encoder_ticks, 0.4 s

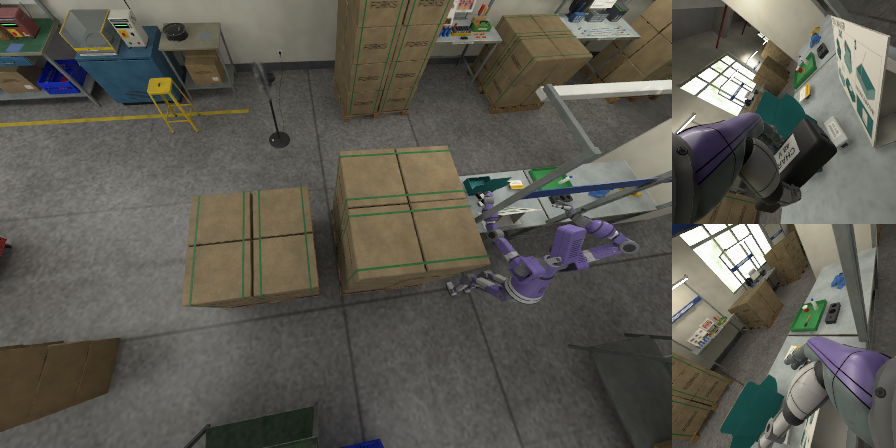R joints 25 133 25 128 -97 59 -14, 483 -245 555, 79 41 -45, 31 -91 -29, 96, tips 15 -12 123, 21 106 124, 4 106 125, -13 107 122. L joints 92 7 -16 41 54 -70 -69, 735 95 286, 39 -6 -92, -35 91 -21, 53, tips 15 -12 124, 21 -80 125, 4 -81 125, -13 -82 122. Torso joints 468. Base. Camera 36 1743 2059, 35 -13 -93, -18 -98 6
2330,3560,2328,3507,943,2716,1890,96,15,-12,123,21,106,124,4,106,125,-13,107,122,3091,2131,1861,2517,2666,1251,1268,53,15,-12,124,21,-80,125,4,-81,125,-13,-82,122,468,0,0,2048

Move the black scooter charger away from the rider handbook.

2389,3404,2242,3517,1092,2531,1986,96,15,-12,123,21,106,124,4,106,125,-13,107,122,3090,2131,1861,2519,2666,1251,1270,38,15,-43,117,21,-63,122,4,-71,123,-12,-78,121,469,0,0,2048
